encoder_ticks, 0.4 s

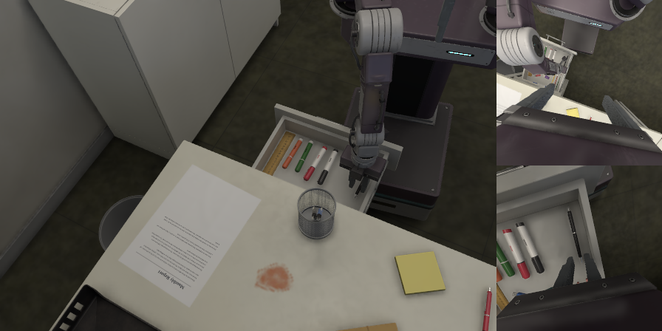R joints -18 75 95 -1 10 30, 412 -76 52, 2 0 -100, 19 98 1, 24. L joints -19 24 41 0 115 19, 401 71 634, 0 0 -100, 0 100 0, 110. Torso joints 533. Camera 1067 -46 1219, -46 -26 -85, -33 94 -11
1847,2896,3125,2037,2160,2385,24,1833,2320,2510,2048,3362,2263,110,533

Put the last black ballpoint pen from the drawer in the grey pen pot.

1848,2972,3055,2037,2154,2384,24,1833,2319,2511,2048,3361,2263,110,533
